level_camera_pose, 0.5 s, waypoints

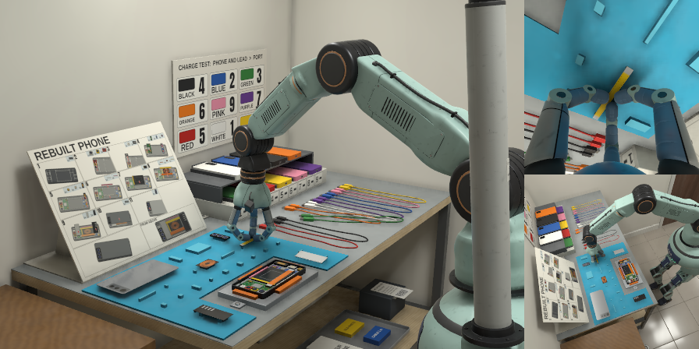R -16 606 1622, 0 100 0, -83 0 56, 9, tips 0 -13 132, 11 7 132, -10 6 131. Base. Camera 614, 0 26 96, 100 -1 0
R496652655500600500417500556009t500500500i500500500m500500500 B500500500

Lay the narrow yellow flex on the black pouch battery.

R496649655500600500416499555009
